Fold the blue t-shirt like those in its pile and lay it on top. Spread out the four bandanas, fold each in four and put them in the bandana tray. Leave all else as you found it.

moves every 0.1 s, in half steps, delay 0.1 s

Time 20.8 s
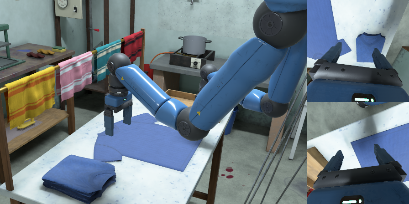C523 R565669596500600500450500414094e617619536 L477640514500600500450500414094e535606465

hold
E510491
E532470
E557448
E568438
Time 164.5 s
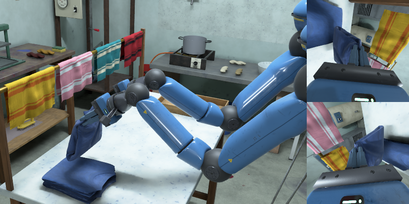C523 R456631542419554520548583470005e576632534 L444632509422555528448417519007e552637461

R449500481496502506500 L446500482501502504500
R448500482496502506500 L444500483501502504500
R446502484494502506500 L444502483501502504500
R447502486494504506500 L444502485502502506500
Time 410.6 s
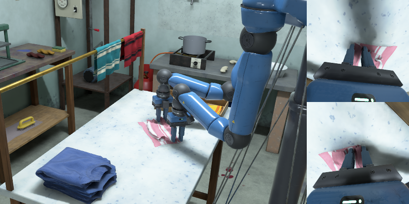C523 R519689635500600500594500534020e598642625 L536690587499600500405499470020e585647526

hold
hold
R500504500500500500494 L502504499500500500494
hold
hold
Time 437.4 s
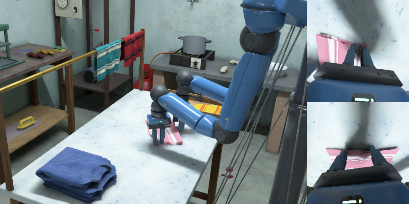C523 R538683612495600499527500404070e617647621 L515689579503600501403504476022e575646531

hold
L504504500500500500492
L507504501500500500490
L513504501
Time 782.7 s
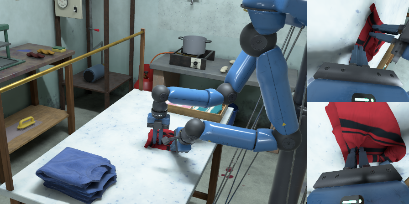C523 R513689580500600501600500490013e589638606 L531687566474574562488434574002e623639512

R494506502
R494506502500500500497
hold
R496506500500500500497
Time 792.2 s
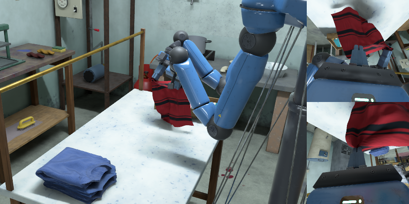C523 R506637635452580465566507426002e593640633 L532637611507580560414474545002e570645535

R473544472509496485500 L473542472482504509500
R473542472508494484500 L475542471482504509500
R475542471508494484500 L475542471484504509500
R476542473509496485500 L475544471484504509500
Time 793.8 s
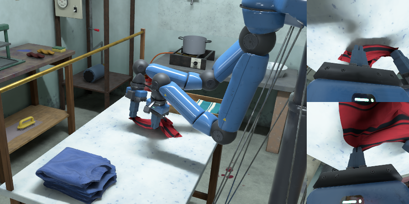C523 R483675610488597481574496433002e570627621 L509675586493598519426483565002e573646530

R471536466 L471536466493500505500
R468532465498500501500 L468534465493500505500
R468530464 L468530464493500505500
R471524466498500501500 L469522467
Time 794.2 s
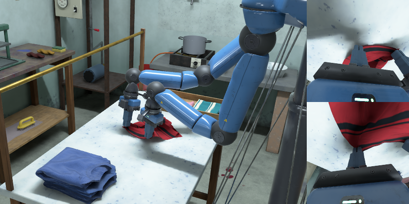C523 R476683602489597480574495433002e563621617 L502683578490599513427484566002e573646529

R474518469496500502500 L474518469497500503500
R480512478 L479512476497500503500
R485506485 L487508484
R493502492 L493502494498500501500
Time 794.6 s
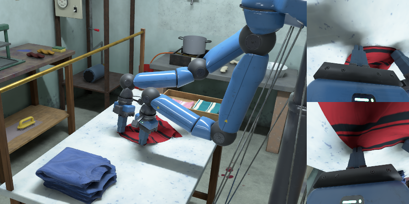C523 R471687596488597479574494433002e556613615 L497687572488599511427484566002e572646528

L499500498
hold
hold
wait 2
R501500497500504500500 L498500494500504500500
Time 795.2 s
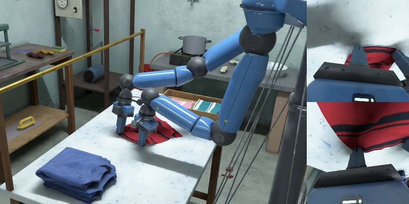C523 R470687596488597479574495433002e555611614 L496687571488599511427484567002e572646528

R503498492500508500500 L495500487500508500500
R506498489500512500500 L491500478500514500500
R507500486499516498500 L489498472497518499500
R507500484499520498500 L490498470497520499500
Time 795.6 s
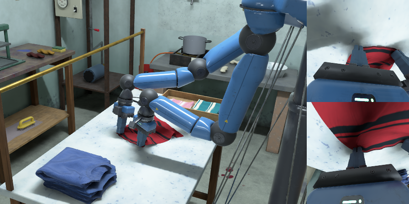C523 R471687594487597480570495429002e557613613 L495687569489599511431484571002e572646527

R507500484501520497500 L488500470500520500500
R507502484501518497500 L488502470500518500500
R505500487500516500500 L489500474498516501500
R506500489502514499500 L493500479498514501500
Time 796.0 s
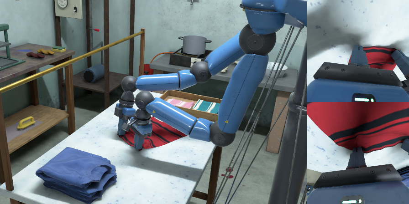C523 R472687591486597482559494420002e559616611 L492687562491599512443485580002e570646526

R505500491502512499500 L495500483499512498500
R502502495502508499500 L495502487499508498500
R501504497502506499500 L496502491500504500500
R501504497502504499500 L498506496
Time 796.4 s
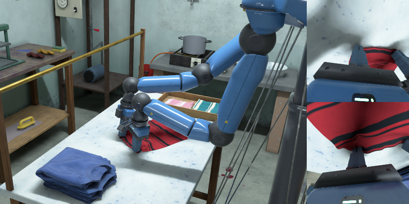C523 R473688589485598485551495414002e560617610 L491688558493599512450486586002e569646526

R501506497501502497500 L500508500500502500500
R500508500501500497500 L502510499
R500510500 L500510500
L500508500
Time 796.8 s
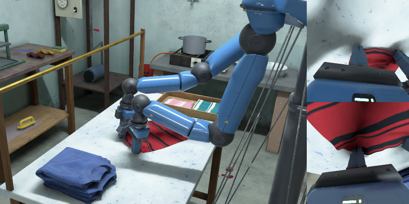C523 R473689589486598486550495414002e559616609 L491689557493599512451486586002e569646526

hold
hold
hold
hold
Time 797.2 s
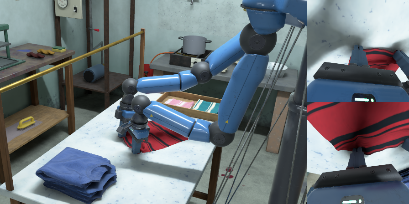C523 R473689589486598486550495414002e559615609 L491689557493599513451486586002e569646526

R503508501499500498510 L501506497498500501510
R501508502499500498512 L503506492497500499512
R500508500 L506506489
R500508500500500500516 L507506486497500497512
L507508486
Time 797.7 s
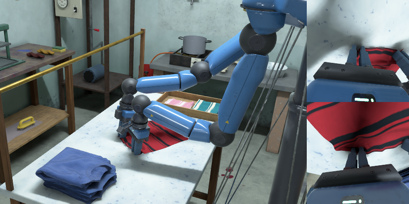C523 R473689589486598486550495414014e558615609 L491689556493599512451486586014e570646525

R501508502500500500506 L507508486497500497507
L507508486495500498500
R501508502500500500507 L505508487496500500506
L505508487497500499500
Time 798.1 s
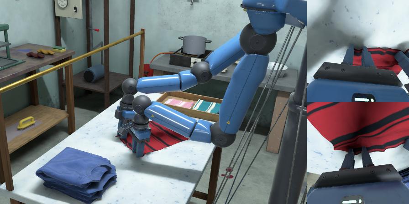C523 R473688588486598486550495414025e559615609 L493689554495599509451490587026e571646525

R501508502499500498506 L507508486497500497506
L508508488
R501508502499500498506 L506508489497500499507
L505508487
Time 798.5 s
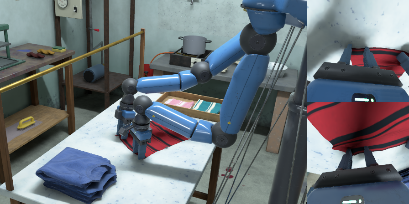C523 R473688588486598486550495414038e558615609 L494689551496600507451492587037e572646525

L507508486497500499500
L506508489
L503508492497500499500
L502506495
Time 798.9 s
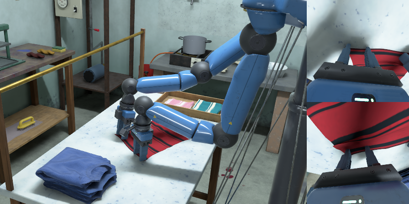C523 R473688588486598486550495414044e558615609 L496689549496600505451494587044e573646524

hold
L501506497
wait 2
R498508501498500501500 L499506498500498500500
R497508499499498503500 L500506500500496500500
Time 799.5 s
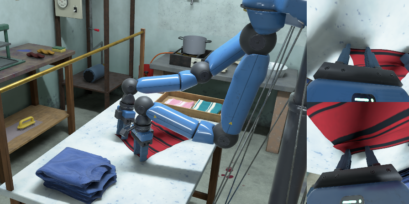C523 R473688588486598486550495414044e558615609 L496689549497600504451495587044e573646524

R495508498497496503500 L500506500500496500500
R490508497496494506500 L500506500502494499500
R488508496494492507500 L501506502502492499500
R487506495494492507500 L501506502500492500500
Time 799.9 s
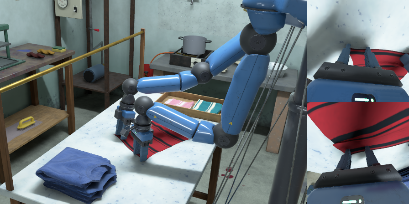C523 R472688588483597485553496415044e559616609 L496689549497600505448494585044e573646524

R487508495495492509500 L501506502500492500500
R487508495493492509500 L500506504500492500500
R487506495492492507500 L500506504500492500500
R487508495494492507500 L499506503502492499500
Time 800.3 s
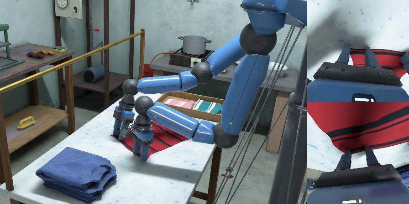C523 R469688586478596480558496418044e559616610 L496689549496600504443495582044e573646524

R487508495494492507500 L499506503502494499500
R490508496496494506500 L499506503500494500500
R492508497496496506500 L500506500500494500500
R495508498497496503500 L500506500
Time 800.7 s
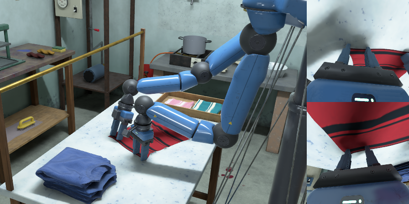C523 R467688585474594476562497422044e559616610 L496689550496600504439495579044e573646524

hold
hold
hold
R501498502 L500496500500498500500
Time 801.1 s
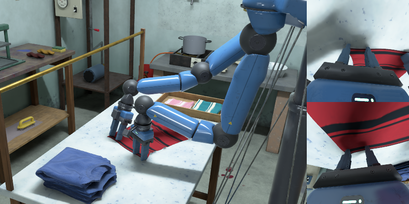C523 R466688585473593475563498422044e559616610 L496689550496600504438495578044e573646524

R501486502497498499500 L500488500
R501478502498496501500 L500480500502496499500
R506476504500492500500 L500476500502492499500
R511480506502488499500 L505480502500488500500
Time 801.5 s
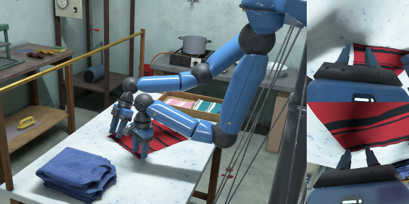C523 R466684585474593473566497425044e560618611 L496686550497600504435494576044e572646524

R510486509504484498500 L509484505500484500500
R512492513506480498500 L511488506502480499500
R513494516507476497503 L512490508504476500503
R515494520507472497500 L515492511504472500500
